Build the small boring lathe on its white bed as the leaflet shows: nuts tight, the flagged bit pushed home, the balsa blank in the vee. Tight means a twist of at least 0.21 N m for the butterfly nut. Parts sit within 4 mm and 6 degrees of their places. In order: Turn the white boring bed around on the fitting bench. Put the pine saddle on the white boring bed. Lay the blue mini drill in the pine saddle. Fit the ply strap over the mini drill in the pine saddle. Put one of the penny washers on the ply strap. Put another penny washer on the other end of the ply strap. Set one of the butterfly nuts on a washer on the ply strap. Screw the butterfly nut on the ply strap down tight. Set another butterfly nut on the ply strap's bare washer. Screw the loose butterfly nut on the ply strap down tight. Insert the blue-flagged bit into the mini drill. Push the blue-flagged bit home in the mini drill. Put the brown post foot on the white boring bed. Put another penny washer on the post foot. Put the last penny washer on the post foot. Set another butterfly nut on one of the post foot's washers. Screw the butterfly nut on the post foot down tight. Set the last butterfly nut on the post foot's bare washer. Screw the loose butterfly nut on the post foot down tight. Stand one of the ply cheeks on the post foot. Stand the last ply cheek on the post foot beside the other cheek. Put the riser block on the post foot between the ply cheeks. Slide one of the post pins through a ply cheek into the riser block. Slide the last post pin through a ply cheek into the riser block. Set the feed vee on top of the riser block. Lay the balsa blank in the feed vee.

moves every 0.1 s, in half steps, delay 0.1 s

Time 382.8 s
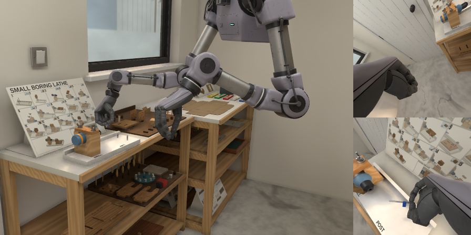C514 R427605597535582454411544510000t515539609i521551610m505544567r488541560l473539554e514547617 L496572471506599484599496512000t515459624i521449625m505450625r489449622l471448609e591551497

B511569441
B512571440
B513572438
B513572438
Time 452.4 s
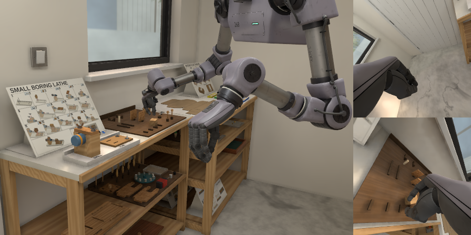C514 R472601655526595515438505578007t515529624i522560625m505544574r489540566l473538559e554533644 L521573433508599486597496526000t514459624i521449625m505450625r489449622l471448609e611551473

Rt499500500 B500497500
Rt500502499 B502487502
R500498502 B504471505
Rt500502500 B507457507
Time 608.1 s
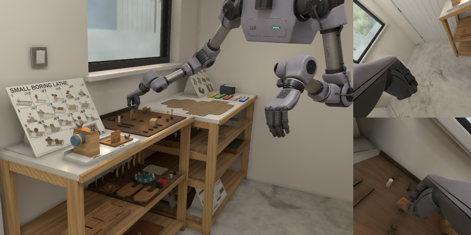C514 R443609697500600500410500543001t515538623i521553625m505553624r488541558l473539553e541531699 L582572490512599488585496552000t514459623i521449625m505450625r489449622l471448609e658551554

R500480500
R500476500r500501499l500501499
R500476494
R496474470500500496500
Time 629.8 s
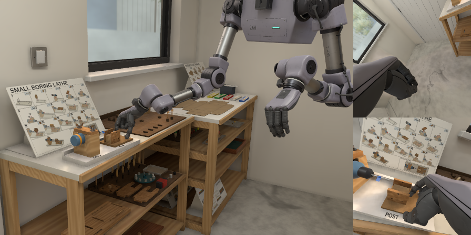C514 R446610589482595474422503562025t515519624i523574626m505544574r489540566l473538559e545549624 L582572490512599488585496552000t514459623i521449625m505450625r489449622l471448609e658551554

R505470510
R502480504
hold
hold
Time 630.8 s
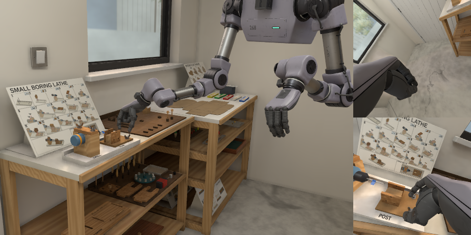C514 R448604595484596478421501562023t515520624i523572626m505544574r489540566l473538559e548550626 L582572490512599488585496552000t514459623i521449625m505450625r489449622l471448609e658551554

R539500580540490493500t500504500i500495500
R544500587544490491500t500504500
R544500591546490491500t500502499i500497499
R544500591548488491500t500510498i499489497m500500498r500500499l500500499
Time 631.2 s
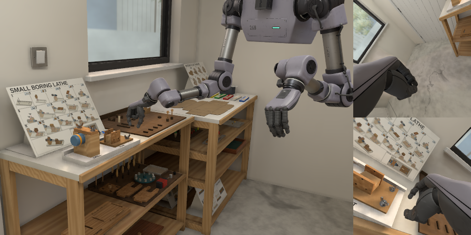C514 R457604612490599505417488554015t515525624i522566626m505544574r489540566l473538559e554553633 L582573490512599489585496552000t514459623i521449625m505450625r489449622l471448609e658551554

R546502593547488489500t500502500i500499500m500500501r500500501l500500501
R546502593547490489500t500504499i500497499m500500499r500500499l500500499
R544502593546490491500t500497501i501506501m500500501r500500501l500500501
R546502589546488491500
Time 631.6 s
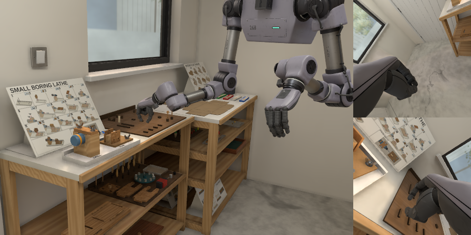C514 R465604631495594534412479543008t515530624i522562625m505544574r489540566l473537559e562555642 L582572490512599489585496552000t514459623i521449625m505450625r489449622l471448609e658551554

R546504591546488491500
R546504591546490491500i500501501
R546504593546490491500
R546504591546490491500
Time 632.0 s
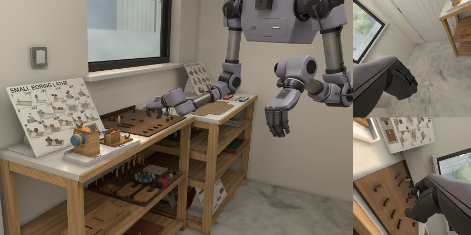C514 R475604651496578563408473527012t515528624i522566625m505544574r489540566l473538560e569555653 L582572490512599489585496552000t514459623i521449625m505450625r489449622l471448609e658551554

R546506595548488491500
R544506593546488491500
R546506595546488491500
R544504585540490491500
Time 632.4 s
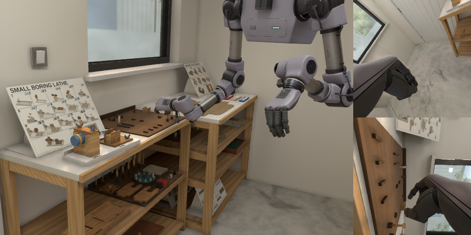C514 R486604674494550586404474508012t515528624i522566626m505544574r489540566l473538560e576552665 L582573490512599489585496552000t514459623i521449625m505450625r489449622l471448609e658551554

R537504574536492494500
R528504558528494494500
R521502541520496497500
R509500521510498497500
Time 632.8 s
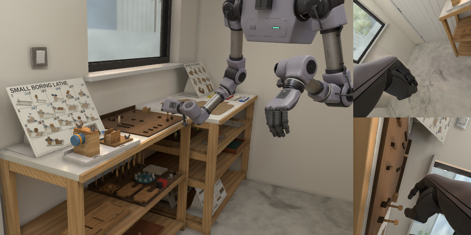C514 R493604689490529595403478496012t515528624i522566626m505544574r489540566l473538560e580549675 L582573490512599489585496552000t514459623i521449625m505450625r489449622l471448609e658551554

hold
hold
hold
hold
hold
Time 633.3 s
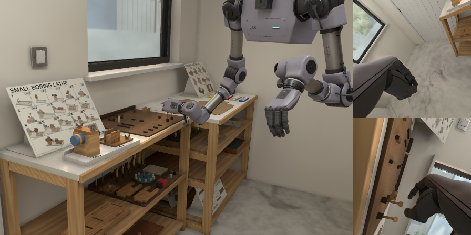C514 R494604691490526596402479495012t515528624i522566626m505544574r489540566l473538560e580548677 L582573490512599488585496552000t514459623i521449625m505450625r489449622l471448609e658551554

R497514512
R492528527
R492526533500498500500
R494514528
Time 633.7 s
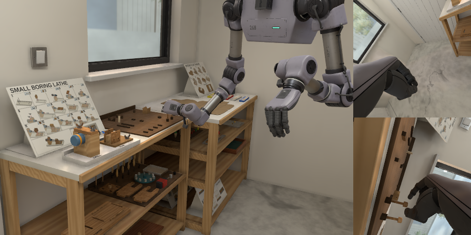C514 R492608694490526596402479495012t515528624i522566626m505544574r489540566l473538560e578548677 L582573490512599488585496552000t514459623i521449625m505450625r489449622l471448609e658551554

R497508518
hold
R500500502
hold
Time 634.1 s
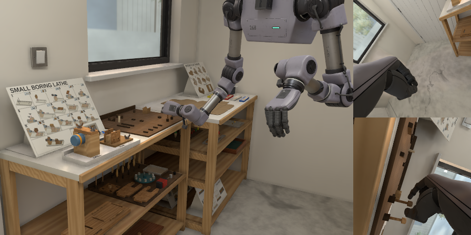C514 R492609697489526596402478495012t515528624i522566626m505544574r489540566l473538560e577548679 L582572490512599488585496552000t514459623i521449625m505450625r489449622l471448609e658551554

Rt500502500i500497500
Rt500505500i500494500
hold
Rt500504500i500494500
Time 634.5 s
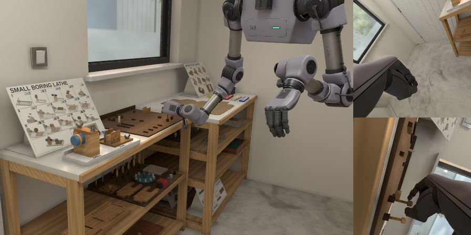C514 R492609698489526596402479495007t515530624i522562626m505544574r489540566l473538560e577548679 L582573490512599488585496552000t514459623i521449625m505450625r489449622l471448609e658551554

Rt500504500i500494500
Rt500504500i500494500
Rt500501500i500497499
Rt500506498i499492497m500500499r500500499l500500499
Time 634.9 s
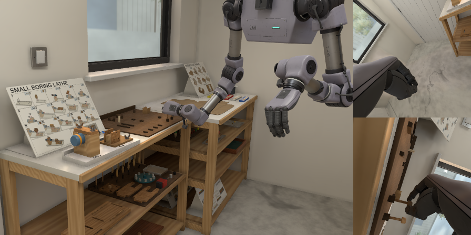C514 R492609698489526596402479495003t515533625i521558627m505544574r489540566l473538560e577548679 L582573490512599488585496552000t514459623i521449625m505450625r489449622l471448609e658551554

Rt501511496i499488495m500500497r500500497l500500497
Rt502513496i499487495
Rt502514496i499486495m500500497r500500497l500500497
Rt502513496m500500497r500500497l500500498
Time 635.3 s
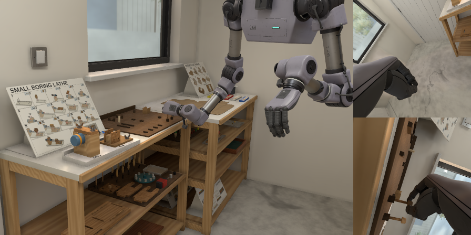C514 R492609698489526596402478495001t515534624i521556626m505544572r489540564l473538557e577548679 L582573490512599488585496552000t514459623i521449625m505450625r489449622l471448609e658551554

Rm500500497l500500498
Ri499486494m500500497r500500497l500500498
hold
Rm500500497r500501497l500501498
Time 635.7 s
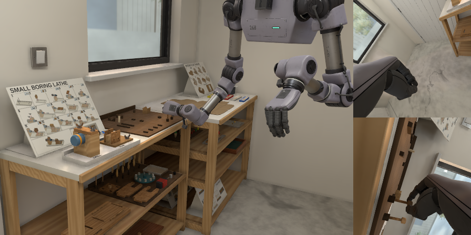C514 R492609698489526596403478495001t515534624i521556626m505544568r489540560l473538554e577548679 L582573490512599488585496552000t514459623i521449625m505450625r489449622l471448609e658551554

R502496500
R502490498m500500497r500501498l500501498
R500484500
R500480500m500501498r500501498l500501499
